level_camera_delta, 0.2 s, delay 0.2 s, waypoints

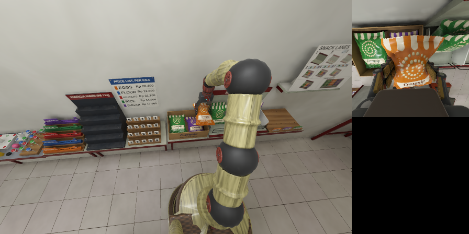R 211 723 600, -1 100 -5, 100 1 10, 83. Base. Head -6 53. Camera 1790, 0 80 60, 100 0 0

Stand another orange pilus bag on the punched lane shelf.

R588471478532501505499 B500500500
